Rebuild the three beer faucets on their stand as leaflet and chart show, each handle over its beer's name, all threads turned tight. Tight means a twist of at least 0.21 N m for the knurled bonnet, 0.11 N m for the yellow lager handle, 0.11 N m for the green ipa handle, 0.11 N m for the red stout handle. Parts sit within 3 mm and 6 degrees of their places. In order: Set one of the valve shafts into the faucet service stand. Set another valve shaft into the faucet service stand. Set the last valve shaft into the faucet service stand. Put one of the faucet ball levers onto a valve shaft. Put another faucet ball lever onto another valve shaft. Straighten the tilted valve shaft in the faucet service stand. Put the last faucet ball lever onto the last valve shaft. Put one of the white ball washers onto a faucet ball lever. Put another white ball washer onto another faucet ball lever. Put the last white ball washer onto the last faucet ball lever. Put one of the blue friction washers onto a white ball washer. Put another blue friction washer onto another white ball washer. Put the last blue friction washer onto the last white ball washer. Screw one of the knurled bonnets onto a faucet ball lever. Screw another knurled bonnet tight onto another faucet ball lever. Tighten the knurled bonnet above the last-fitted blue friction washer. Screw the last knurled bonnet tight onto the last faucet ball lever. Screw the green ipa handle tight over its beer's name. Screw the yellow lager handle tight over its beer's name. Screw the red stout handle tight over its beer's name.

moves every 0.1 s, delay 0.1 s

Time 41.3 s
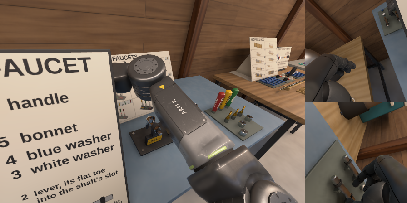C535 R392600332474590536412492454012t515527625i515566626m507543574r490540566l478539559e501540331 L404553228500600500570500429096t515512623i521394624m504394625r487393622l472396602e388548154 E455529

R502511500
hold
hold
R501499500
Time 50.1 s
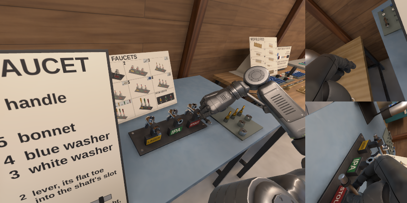C535 R561588355482591536415503448000t516537624i516559625m507545563r490542556l478542551e618571289 L403552228500600500570500429096t515512623i521394624m504394625r487393622l472396602e387548154 E455529

Rt500501500i500501500
Rt500499500i500502500
Ri499502500
Rt500498500i499503500
Rt500494500i499505500m500500502r500499501l500499501
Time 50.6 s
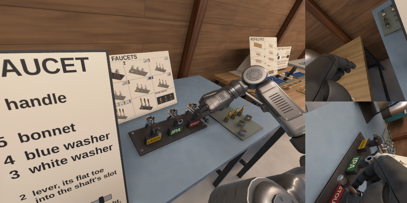C535 R561588356481591536415503448003t516534625i516561626m507545563r490542556l478542551e618570291 L403552228500600500570500429096t515512623i521394624m504394625r487393622l472396602e387548154 E455529

Rt500492500i500506500r501497503l500500503
Rm499499507r500499506l500499504
Rt499497500i500502500m499499504r500499505l501497504
Rm500498505l501498504
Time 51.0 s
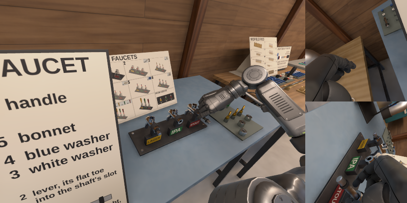C535 R561588356482591536415503448013t516527625i515567626m507544566r490540560l478541554e618570291 L404552228500600500570500429096t515512623i521394624m504394625r487393622l472396602e387548154 E455529

Rm500499504r500500502l501499504
R500499499r500500502l501500502
R505499490m500500502r500500502l500500502
R510499479m500501502r500500502l500500501e505509481
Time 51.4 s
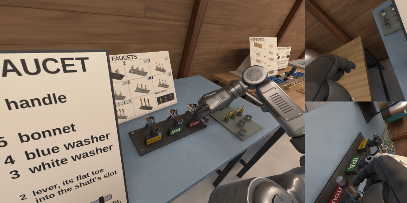C535 R561588356482591536415503448014t515526625i515568626m506542572r490540564l479539558e618571291 L404552228500600500570500429096t515512623i521394624m504394625r487393622l472396602e387548154 E455529

R514499472r500500502e506512474
R515499472
R515498480
R515498489
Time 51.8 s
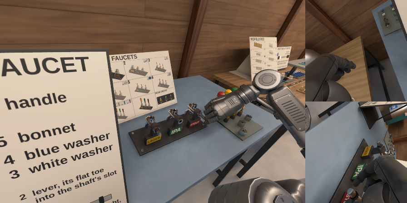C535 R566587346481591537415504448014t515526625i515568626m506543574r490540566l479539559e620574282 L404552228500600500570500429096t515512623i521394624m504394625r487393622l472396602e387548154 E455529

R514497499
R512498506
R504498511
R496499513
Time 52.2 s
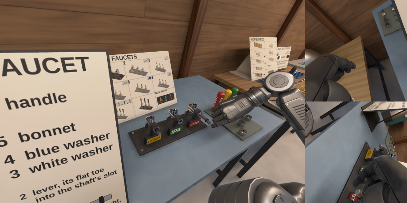C535 R572587344481591536415503448014t515526625i515568626m506543574r490540566l479539559e621574279 L404552228500600500570500429096t515512623i521394624m504394625r487393622l472396602e387548154 E455529

R489499517
R487499520
R488499519
R491500515
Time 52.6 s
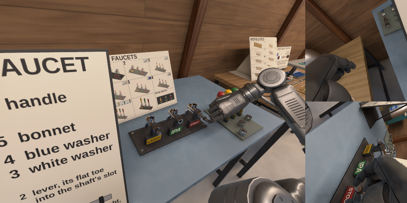C535 R570587351481591536415503448014t515526625i515567626m506543574r490540566l479539559e620572284 L404552228500600500570500429096t515512623i521394624m504394625r487393622l472396602e387548154 E455529

R494499509
R496499504
R500499498
R502499495
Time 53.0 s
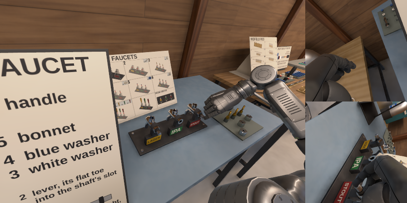C535 R568587355482591536415503448014t515526625i516567626m506543574r490540566l479539559e619571288 L404552228500600500570500429096t515512623i521394624m504394625r487393622l472396602e387548154 E455529

R502499495
hold
hold
hold
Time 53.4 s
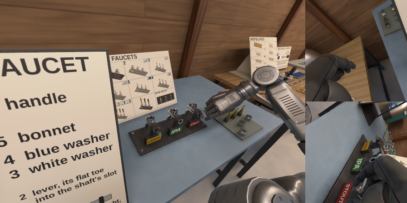C535 R568587353481591536415503448014t515526625i515567626m506543574r490540566l479539559e619571287 L404552228500600500570500429096t515512623i521394624m504394625r487393622l472396602e387548154 E455529

R501490496e500503499
R502481491t500502500i500499500e499502499
R493471485500499502500e500501502
R479468482499499504500
R462471482498498507500
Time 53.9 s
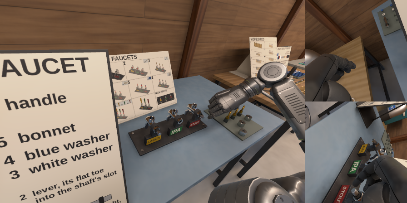C535 R568581350481591536415503448012t515527625i515567626m506543574r490540566l479539559e619572287 L403552228500600500570500429096t515512623i521394624m504394625r487393622l472396602e387548154 E455529

R450480485496498508500
R443488488496497509500
R441493490497497509500
R441496492497497509500
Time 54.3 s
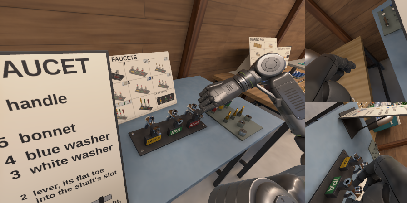C535 R551572344471590532417492445012t515528625i515567626m506543574r490540566l479539559e618571292 L403553228500600500570500429096t515512623i521394624m504394625r487393622l472396602e387548154 E455529

R441497493497498509500
R440498493497498509500e491494524
R441499494497498509500e489494525
R440500495498498509500e487491528
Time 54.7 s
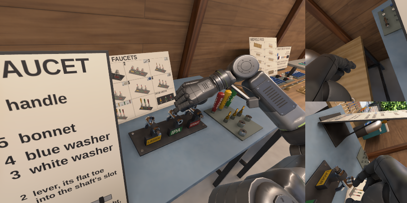C535 R527571340460587527420481443012t515528625i515567626m506543574r490540566l479539559e615568299 L403553228500600500570500429096t515512623i521394624m504394625r487393622l472396602e387548154 E455529

R440500495498498508500e485488529
R440501495498498508500e481486531
R440501496498498507500e478486533
R440502496498498507500e473486534
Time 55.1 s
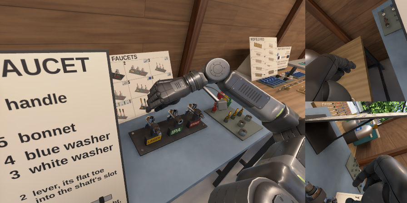C535 R504571337450584523424471442012t515528625i515567626m506543574r490540566l479539559e608563311 L404552228500600500570500429096t515512623i521394624m504394625r487393622l472396602e387548154 E455529

R440501496498499506500
R440502496499499506500
R440502496499500505500
R440502496499500504500
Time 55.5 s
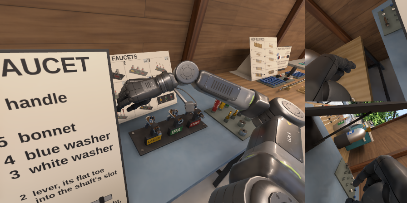C535 R480571335444580519428463441012t515528625i515567626m506543574r490540566l479539559e596557325 L404552228500600500570500429096t515512623i521394624m504394625r487393622l472396602e387548154 E455529

R440502496499500503500e451485531
R440503496e448485527
R440502496501501502500e447484523
R440503495e445484519
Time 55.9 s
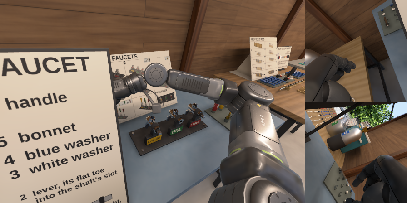C535 R456572333441579517430460442012t515528625i515567626m506543574r490540566l479539559e577552337 L404552228500600500570500429096t515512623i521394624m504394625r487393622l472396602e387547154 E455529

R440503495501501500500
R440504496501502499500
R440504496501502498500
R440505495501502498500e438485501
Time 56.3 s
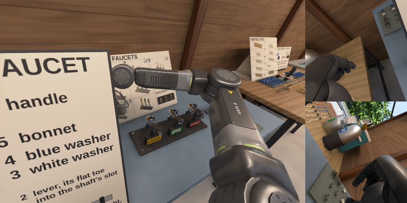C535 R433574331441579517429460442012t515528625i515567626m506543574r490540566l479539559e554546343 L404553228500600500570500429096t515512623i521394624m504394625r487393622l472396602e388548154 E455529

R440506495501502497500e436485496
R441507496502503496500
R441510495503504495500
R442513495503504495500
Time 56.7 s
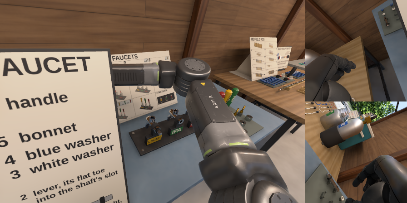C535 R409576328446582519426464444012t515528625i515567626m506543574r490540566l479539559e530540342 L404552228500600500570500429096t515512623i521394624m504394625r487393622l472396602e388547154 E455529

R443518495503503495500
R448524496502503495500e442514477
R454531496502503496500e446516475
R467535498
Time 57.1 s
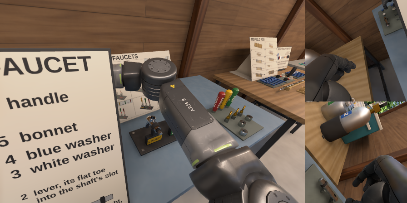C535 R387584326453585523421471446012t515528625i515567626m506543574r490540566l479539559e505543334 L404552228500600500570500429096t515512623i521394624m504394625r487393622l472396602e388547154 E455529

R482534500
R494521502501501500500
R499508501
hold
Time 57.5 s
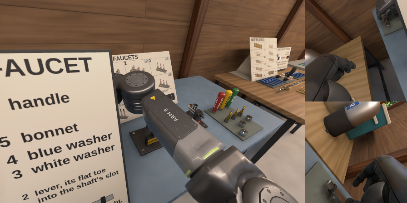C535 R378597325456586525419473447012t515528625i515567626m506543574r490540566l479539559e495550329 L404553228500600500570500429096t515512623i521394624m504394625r487393622l472396602e388547154 E455529

hold
hold
hold
R502499501
R503498501
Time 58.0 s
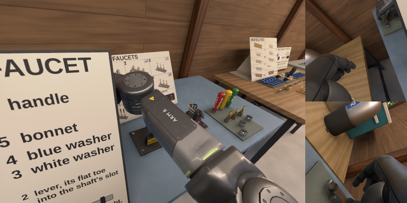C535 R377597325456586525419474448012t515528625i515567626m506543574r490540566l479539559e494550329 L404553228500600500570500429096t515512623i521394624m504394625r487393622l472396602e388547154 E455529

R504498501
hold
R502499500
hold
